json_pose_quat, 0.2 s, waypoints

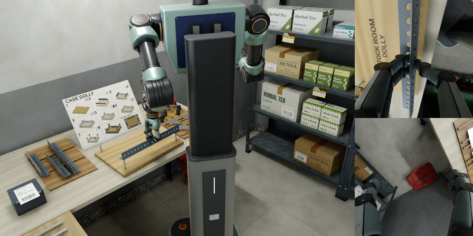R 513 -303 221, 0 0 -100, 0 100 0, 126, tips 0 -75 146, 12 74 147, -12 74 147. L 116 243 112, 14 9 -99, -81 -57 -16, 0, tips 0 7 145, 12 -5 146, -12 -5 146. Base. Camera -1179 253 895, 88 -10 -46, -14 -99 -6
{"right": {"position": [0.513, -0.303, 0.221], "rotation": [0.001, 0.000, -1.000, -0.001], "gripper": 0.126, "thumb": [0.000, -0.075, 0.146], "index": [0.012, 0.074, 0.147], "middle": [-0.012, 0.074, 0.147]}, "left": {"position": [0.116, 0.243, 0.112], "rotation": [0.070, -0.885, 0.458, -0.040], "gripper": 0.000, "thumb": [0.000, 0.007, 0.145], "index": [0.012, -0.005, 0.146], "middle": [-0.012, -0.005, 0.146]}, "base": [0.000, 0.000, 0.000]}

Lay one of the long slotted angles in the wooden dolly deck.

{"right": {"position": [0.513, -0.302, 0.221], "rotation": [0.001, 0.000, -1.000, 0.000]}, "left": {"position": [0.116, 0.243, 0.107], "rotation": [0.075, -0.885, 0.458, -0.043], "thumb": [0.000, -0.013, 0.134], "index": [0.012, 0.012, 0.137], "middle": [-0.012, 0.012, 0.137]}}
